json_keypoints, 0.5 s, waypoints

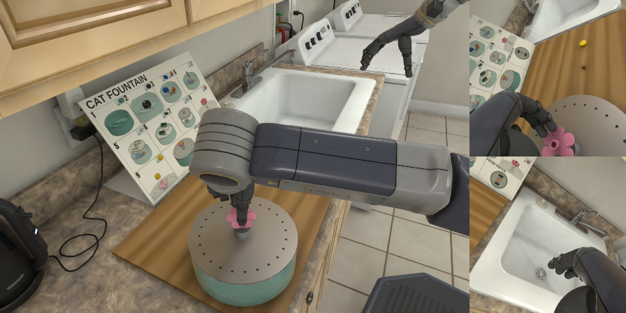R 404 -49 1146, 0 0 -100, 100 0 0, 96, tips 15 -12 123, 21 106 124, 4 106 125, -13 107 122, -28 104 102. L 445 542 1064, 0 0 -100, -70 71 0, 29, tips 15 -25 124, 24 -69 125, 6 -70 125, -10 -40 66, -21 -39 59. Base. Camera 198 817 1441, 55 -60 -58, -77 -64 -6
{"right": {"points": [403.6, -48.6, 1265.5, 345.9, -48.6, 1145.3, 461.9, -48.5, 1145.7], "thumb": [14.9, -12.0, 123.1], "index": [21.1, 105.7, 124.2], "middle": [3.9, 106.3, 125.3], "ring": [-12.5, 106.7, 121.6], "little": [-28.2, 104.4, 102.2]}, "left": {"points": [445.2, 542.4, 1184.3, 427.5, 559.3, 1064.3, 461.8, 524.5, 1064.3], "thumb": [15.3, -25.2, 124.2], "index": [23.5, -68.6, 125.1], "middle": [6.4, -69.5, 125.0], "ring": [-10.2, -39.9, 66.0], "little": [-21.4, -39.1, 59.4]}, "base": [0.0, 0.0, 0.000]}

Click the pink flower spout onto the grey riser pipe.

{"right": {"points": [403.5, -48.6, 1265.5, 345.8, -48.6, 1145.4, 461.8, -48.5, 1145.6]}, "left": {"points": [444.3, 542.0, 1170.2, 427.5, 558.5, 1050.2, 460.4, 525.0, 1050.1], "thumb": [14.7, -25.9, 124.3], "index": [23.4, -67.6, 125.4], "middle": [6.4, -67.4, 124.9], "ring": [-10.1, -40.6, 66.0], "little": [-21.3, -39.3, 59.2]}, "base": [-0.1, 0.0, 0.000]}
